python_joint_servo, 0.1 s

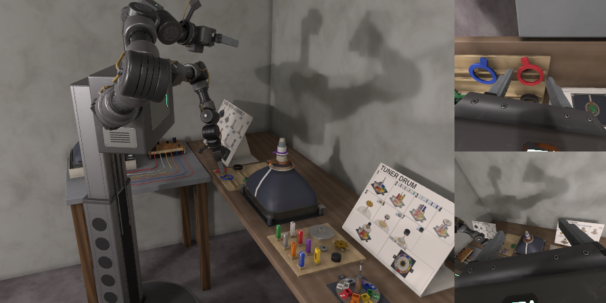R joints 122 49 -45 140 -71 6 -29, 385 -123 1496, 61 74 -29, 78 -61 8, 110. L joints 54 82 -122 111 -11 -30 114, 264 527 779, 23 6 -97, -25 97 0, 68. Torso joints 830. Base. Camera 599 -1378 1650, -15 92 -37, 99 15 -1
right.servo_j([2.127, 0.859, -0.777, 2.446, -1.234, 0.111, -0.504])
right.gripper.move(0.110)
left.servo_j([0.950, 1.426, -2.124, 1.937, -0.199, -0.529, 1.986])
left.gripper.move(0.068)
torso.move(0.830)
base.move(0.000, 0.000, 0.000)

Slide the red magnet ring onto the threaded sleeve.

right.servo_j([2.128, 0.859, -0.777, 2.446, -1.235, 0.111, -0.503])
left.servo_j([0.944, 1.419, -2.126, 1.929, -0.190, -0.527, 1.984])
